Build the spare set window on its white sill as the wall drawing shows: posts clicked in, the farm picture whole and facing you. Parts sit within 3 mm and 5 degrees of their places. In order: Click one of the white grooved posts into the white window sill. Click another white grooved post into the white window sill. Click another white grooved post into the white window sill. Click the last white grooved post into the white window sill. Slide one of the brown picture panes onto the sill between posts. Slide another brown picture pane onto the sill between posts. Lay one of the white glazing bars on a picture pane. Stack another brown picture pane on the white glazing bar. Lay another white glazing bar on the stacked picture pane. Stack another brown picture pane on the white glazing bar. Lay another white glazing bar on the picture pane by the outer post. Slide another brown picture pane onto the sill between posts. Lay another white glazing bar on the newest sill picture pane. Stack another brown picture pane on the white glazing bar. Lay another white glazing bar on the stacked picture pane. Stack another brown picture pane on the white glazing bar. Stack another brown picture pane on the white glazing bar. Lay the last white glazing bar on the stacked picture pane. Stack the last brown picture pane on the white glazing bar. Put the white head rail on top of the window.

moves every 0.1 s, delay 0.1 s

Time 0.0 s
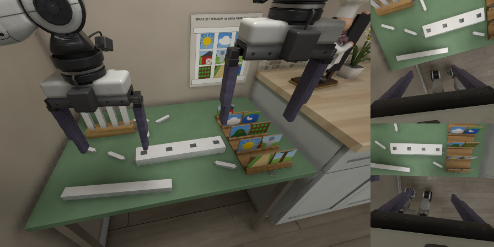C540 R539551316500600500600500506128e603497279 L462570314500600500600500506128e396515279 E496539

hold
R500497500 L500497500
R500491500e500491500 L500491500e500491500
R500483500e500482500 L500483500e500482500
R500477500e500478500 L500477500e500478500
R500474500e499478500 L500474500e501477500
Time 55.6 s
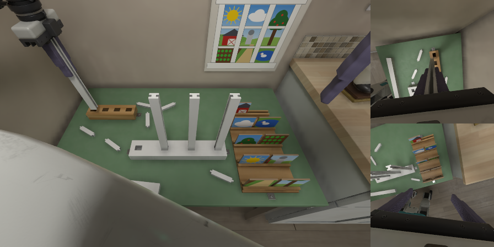C553 R575546291500600500591500459128e615492228 L405586369500600501502499600019e382527298 E524553

L543500465
L543502464
L543503464
L543503464
L544503464
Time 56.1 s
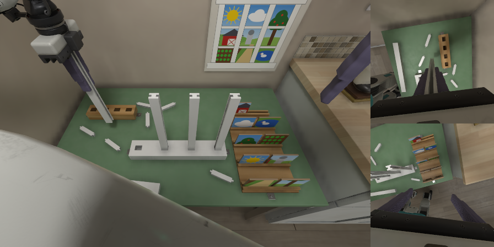C553 R575546291500600500591500459128e615492228 L428587350499600501502499600019e379530294 E524553

L544504464e505493505
L543504465
L542505466499499499500
L538507468
L529507476
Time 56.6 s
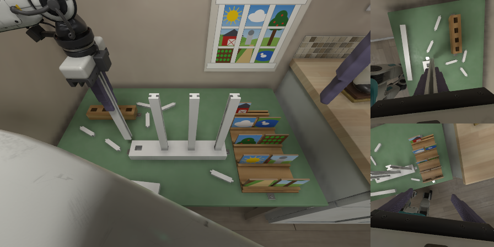C553 R575547291500600500591500459128e615492228 L450589331499600501501499600019e383526299 E524553

L520508484
L511509492
L504509497
L500506499
hold
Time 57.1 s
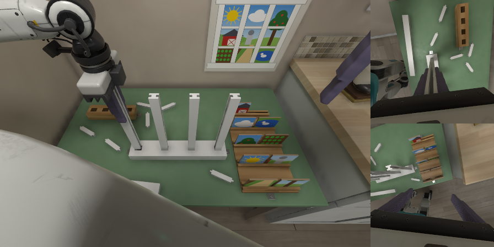C553 R575547291500600500591500459128e615492228 L456594327500600500501500600019e385525301 E524553

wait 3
L501501501
L501502501
L500504500
L500505500
L500505500
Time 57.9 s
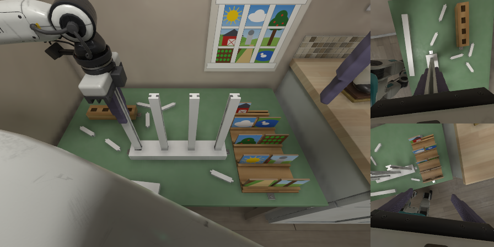C553 R575547291500600500591500459128e615492228 L456595327500600500501500600019e385525302 E524553

L500505500
L500505500
L500505500
L500505500
L500505500
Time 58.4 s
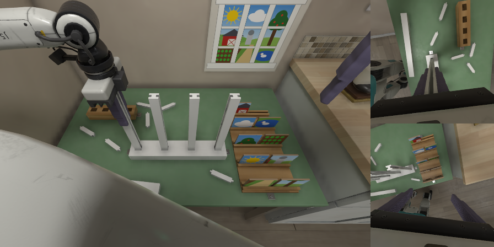C553 R575547291500600500591500459128e615492228 L456598327500600500501500600019e385526302 E524553

L500505500
L500505500
L500506500
L500506500
L500505500e502497501
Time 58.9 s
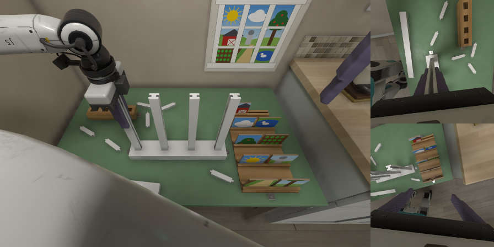C553 R575547291500600500591500459128e615492228 L456601327500600500501500600019e385527302 E524553

L500505500
L500507500
L499509500
hold
L500506500
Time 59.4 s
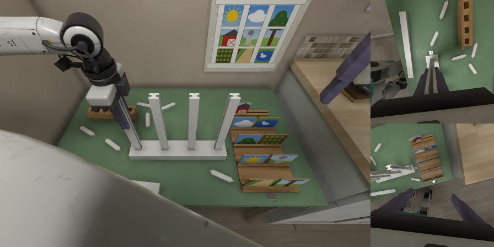C553 R575547291500600500591500459128e615492229 L456602327500600500501500600020e386526303 E524553

L500504500
L500502500
L500499500
L500498500
hold
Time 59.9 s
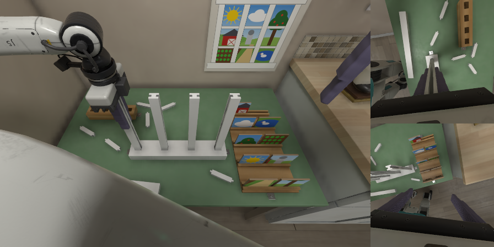C553 R575547291500600500591500459128e615492228 L456601327500600500501500600019e385526302 E524553

hold
hold
L500500500
hold
hold
hold
L500500500500500500526
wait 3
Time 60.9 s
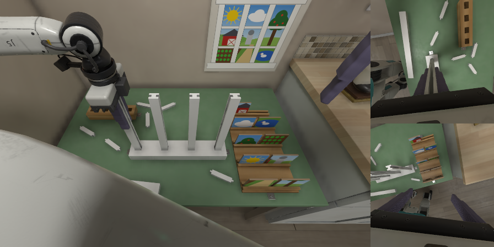C553 R575547291500600500591500459128e615492228 L456601327500600500501500600036e385526302 E524553

hold
hold
L498499500
L492497500
L485495500
L479493500
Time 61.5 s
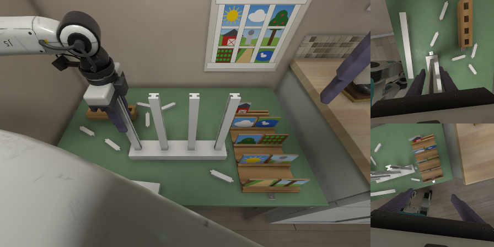C553 R575547291500600500591500459128e615492228 L453601327500600500501500600045e383528299 E524553

L477488502500500500495
L476478507
L481472516
L493473529
L505479539
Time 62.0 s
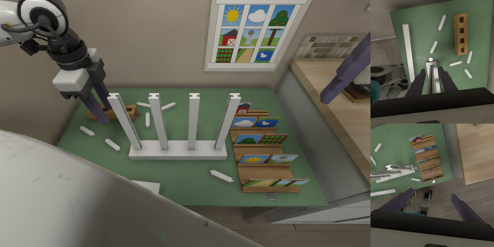C553 R575546291500600500591500459128e615492228 L443590332501600500501500600040e379529294 E524553

L516486544
L523492545e531475533
L527496545e535476532
L528498544e537482530
L529499544e540487529
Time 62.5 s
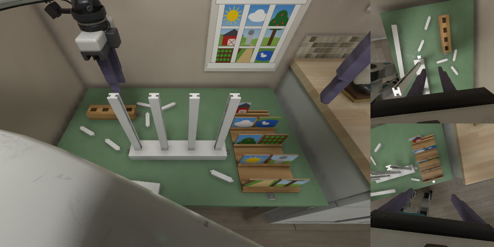C553 R575546291500600500591500459128e615492228 L453584356500600499501501600040e397517311 E524553

L530499544e543490527
L530500544
L528500542
L524500537
L519500529
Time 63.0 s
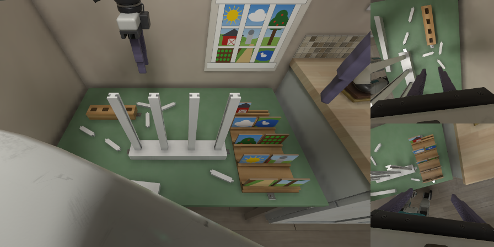C553 R575546291500600500591500459128e615492228 L469583379500600499501501600040e422515324 E524553

L513500519
L508500511
L503500505
hold
hold
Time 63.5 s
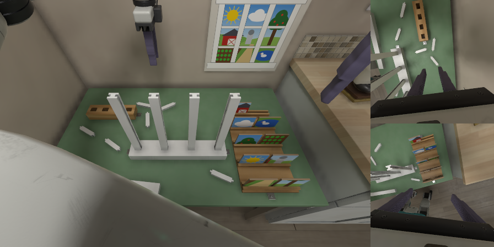C553 R575546291500600500591500459128e615492228 L474583386500600500501500600040e429516326 E524553

hold
B500500502
B499500511
B497500525
L498500500 B495500540
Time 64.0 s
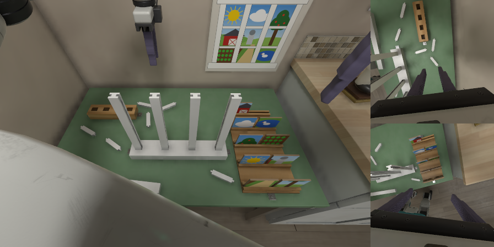C553 R575546291500600500591500459128e614492230 L474583386500600500501500600040e427516325 E524553

R498499500 B494500553
L498500500 B494500562
R499500501 B493499568
B492499571
L500500499 B492499570
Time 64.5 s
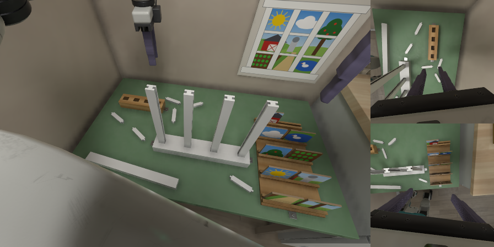C553 R575546291500600500591500459128e614492231 L473583387500600500501500600040e425516324 E524553

B493500566
B494500558
B495500548
B496500536
R501500499 L502500500 B498500522
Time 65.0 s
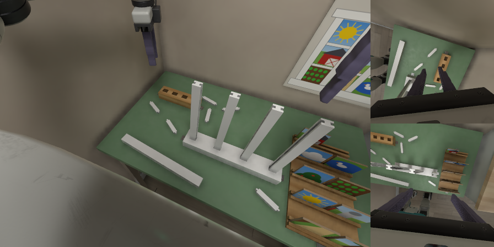C553 R575546291500600500591500459128e614492230 L473583386501600500501500600040e427516325 E524553

L502500500
R502501500 L503500500
hold
hold
hold
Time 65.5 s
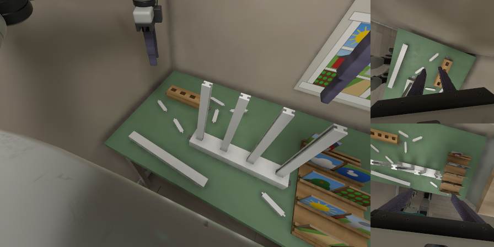C553 R575546291500600500591500459128e615492228 L474583386500600500501500600040e429516326 E524553

hold
hold
E496500
E476500
E446500
E417500
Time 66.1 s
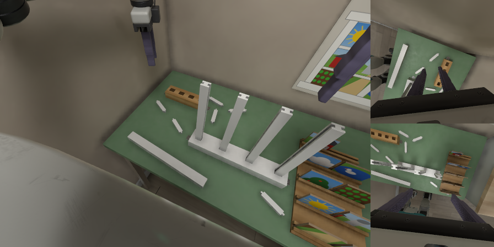C553 R572546295500600500593500463128e615492234 L466583385500600500495500600040e424516322 E521553

E404500
E412500
E440500
hold
hold
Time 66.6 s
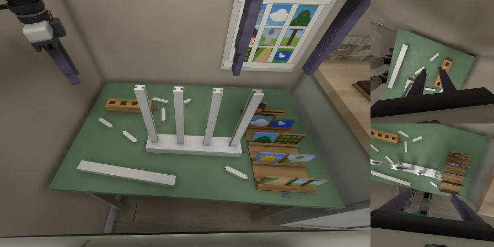C553 R540546318500600500600500505128e604492281 L406583356500600500454500589040e393516282 E496553

hold
hold
hold
hold
R502504499500502500460 L505501497500502500460
R504509497500505500460 L511502494500506501500
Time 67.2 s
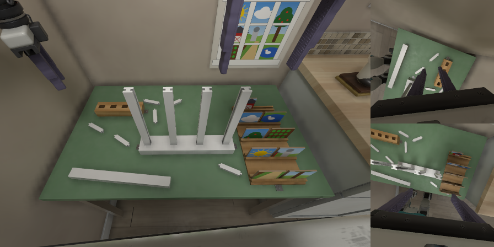C553 R538547319500600500600500507128e603492283 L404584353500600500453500588040e392516279 E495553

R509516495500510500460 L519503489500511502500
R512522493500515500500 L527505484500515503500
R514527492500517500500 L532506481501517503500
R515528491500518500460 L534507479501518503500
R515529491500518500460e517509490 L534508477500518503500
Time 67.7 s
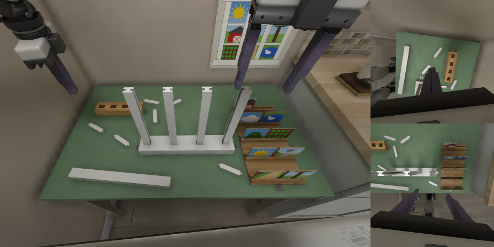C553 R544559315500600500598500479071e611497280 L418586345495600502480497598000e389514276 E495553

R515529491500518500460 L533509477501518503500
R515528491500519500480 L532510475502518503500
R515528491500519500500 L532511474502518503500
R515528491500518500500 L532512474502519503500e503495501
R515529491500518500500 L532512473502519503500e505495503
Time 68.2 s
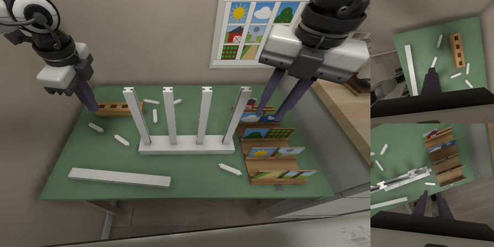C553 R553575310500600500585500447030e619504275 L436592331490599509515492599000e388513275 E495553

R515529491500518500500 L532512474502518503500
R515529491500518500500 L533513476503518503500
R515528492500518500500 L533513479503518504500
R515528492500518500500 L533513483503518504500
R515529491500518500500 L533513487503518504500
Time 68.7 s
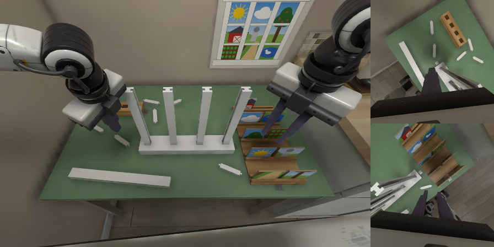C553 R561591306500600500561500421030e626513270 L454599318487597520549489587000e395512280 E495553

R515529491500519500500e512522489 L533513491503518504500
R514529491500519500500e513525488 L534514495504518504500
R515529492500518500500e512524487 L533514497504518504500
R515528492500518500500 L533513500504518504500
R513528492500518500500 L532514503504518504500
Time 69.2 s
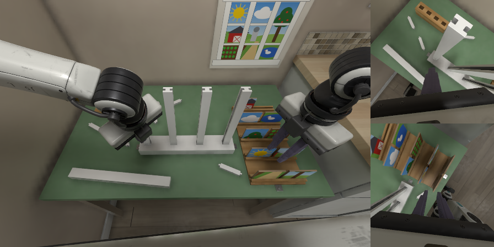C553 R569608301500600500529500404030e632525263 L472607316488594531576489564000e412514291 E495553

R512528493500517500500e506517489 L531514505504517504500
R511527494500516500500 L531513506504518504500e531504511
R507522496500514500500 L530513507504518504500
R503516498500510500500 L529513508504518504500
R501513499500505500500e500507501 L528514509504518504500
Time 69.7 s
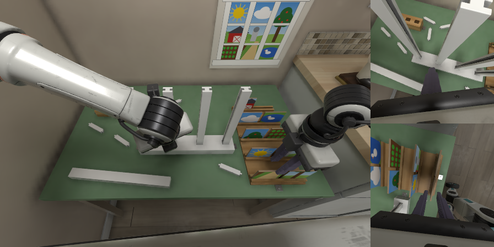C553 R573621298500600500502500400030e634530260 L489614319492591542594493534000e429517297 E495553

R501510499e500508500 L527514509504518504500
R501505500 L526512508504517504500
R500501500 L524511507504515504500
L518509505503512503500
L512506505502509502500
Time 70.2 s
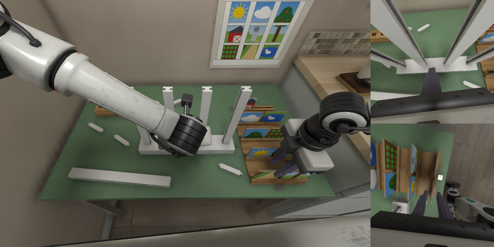C553 R574623298500600500501500400030e634532260 L502620323498587549600499505000e441521299 E495553

L506503508504505501500
L502500511505501500500
L501499513506500500500
L500499514506500500500
L499499512505500500500
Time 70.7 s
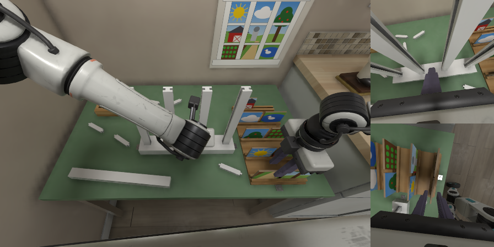C553 R574623298500600500501500400030e634532260 L504621329500582557600500500000e444522299 E495553

L499499509504500500500
L500499505
hold
hold
hold
R500506500
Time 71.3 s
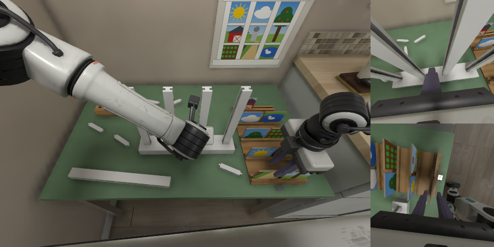C553 R574623298500600500501500400030e634532260 L504621331500580560600500500000e444523299 E495553

R500512500500501500500
R500516500
R500518500501500500470
R500515500
R500509500500500500500 L500500500501500500500
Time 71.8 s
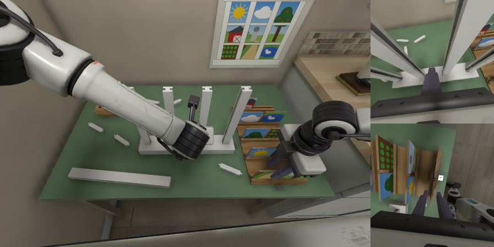C553 R574630298500600500500500400030e633534263 L504621331500580560600500500000e444522299 E495553

R500504500
hold
hold
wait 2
R500494500
R499484500
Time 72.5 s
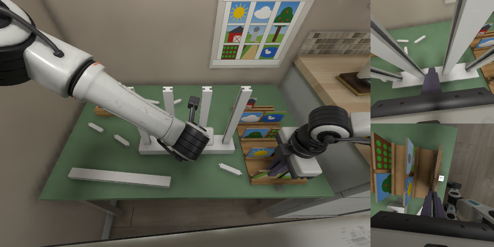C553 R574631298500600500500500400005e633534263 L504621331500580560600500500000e444523299 E495553

R498468501
R497456501
R492450504
R486449507e494483511
R479450510e489478521
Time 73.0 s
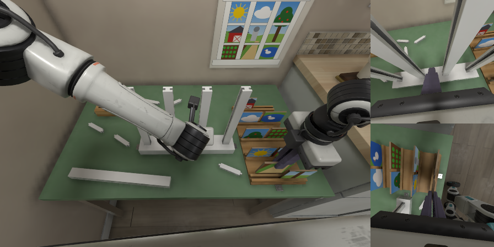C553 R571611299500600501500501400005e634529261 L504621331500580560600500500000e444523299 E495553

R474453512e485476527
R470456515e480475531
R467458516e476473531
R465461517
R463463518
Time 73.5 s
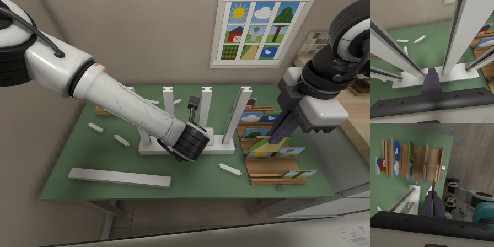C553 R556586307500600500500500400005e622515277 L504621331500580560600500500000e444523299 E495553

R462464518
R462465519
R462465519
R462465519e462477517
R462465519
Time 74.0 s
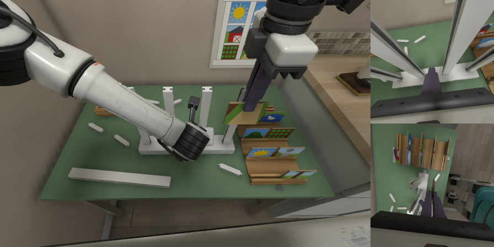C553 R535566317500600499500499400005e602502290 L504621331500580560600500500000e444523299 E495553

R462465519
R461467519
R460469519
R461478519
R465489518
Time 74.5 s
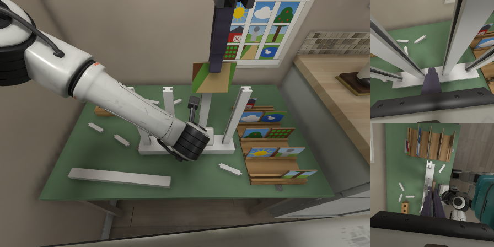C553 R513548328500600499500499400005e577494297 L504621331500580560600500500000e444523299 E495553

R476506513
R487518508
R495519504
R499514501
hold
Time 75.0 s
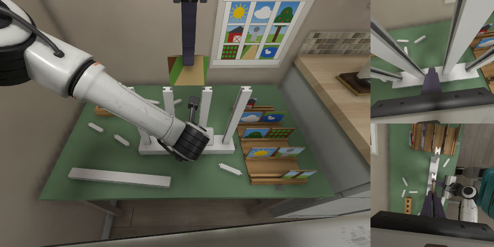C553 R504553333500600500500500400005e570497300 L504621331500580560600500500000e444523299 E495553

hold
R500500500
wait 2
R500501499
hold
R500503500e501498499
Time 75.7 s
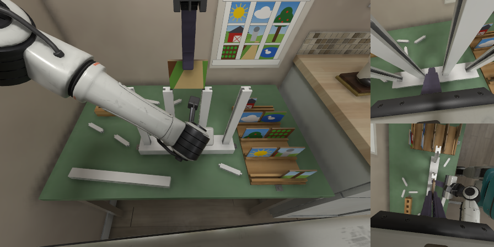C553 R504554332500600500500500400005e571497300 L504621331500580560600500500000e444523299 E495553

R500505500
R500505500
R500505500
R500503500
hold
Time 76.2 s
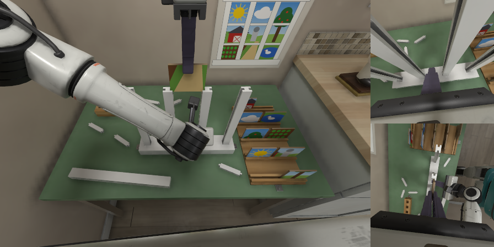C553 R504557332500600500500500400005e571498300 L504621331500580560600500500000e444523299 E495553

R500500500
hold
R500501500
R500507500
R500516500
R500530500
R500542500
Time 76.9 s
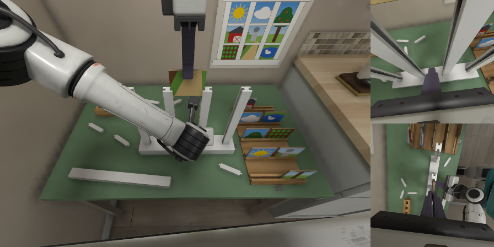C553 R504564332500600500500500400005e572501302 L504621331500580560600500500000e444523299 E495553

R500550500
R500552500
R501552500e501520507
R500549500
R500540500500499501500
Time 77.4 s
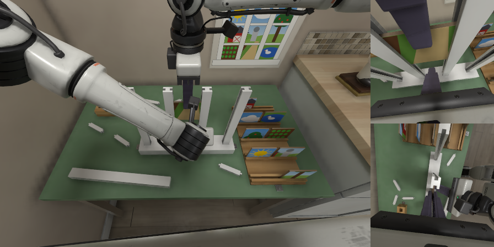C553 R504592332500600500500500400005e573512306 L504621331500580560600500500000e444523299 E495553

R500530500500499500514
R500519500500500500500
R499511500
R500505500
hold
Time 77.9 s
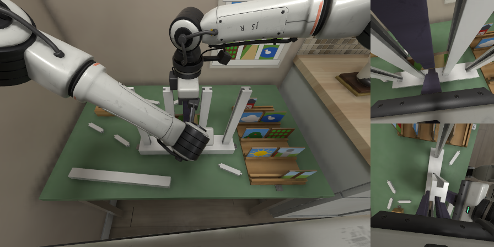C553 R504602332500600500501500400019e573518307 L504621331500580560600500500000e444523299 E495553

hold
hold
hold
R500492500 L500506500497500500500
R500485501 L500513500494500499500
R500480505 L500521500492500499500
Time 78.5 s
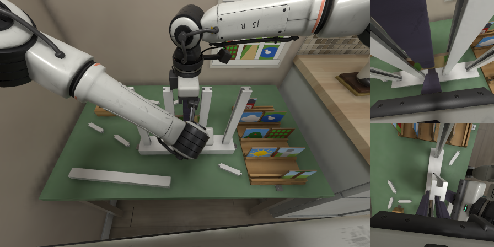C553 R504599333500600500501500400019e573516307 L504624331500582557600500500000e443524299 E495553

R500477511500500500511 L499527499490500500500
R501469521 L500527499489500500500
R503462529 L500525499490500500500
R509460533 L500520499493500500500
R518464533 L500514497
